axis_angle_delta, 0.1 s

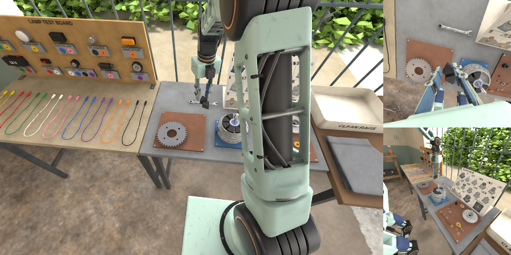R 536 152 190, 1 2 -100, 48 -88 -1, 33. Base. Camera -9 143 711, 57 6 -82, 11 -99 0

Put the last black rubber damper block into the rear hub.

position: -0.8 -6.1 1.4; rotation: -0.08 0.06 0.99 7.3; gripper: 3.1
base: 0.0 0.0 0.0
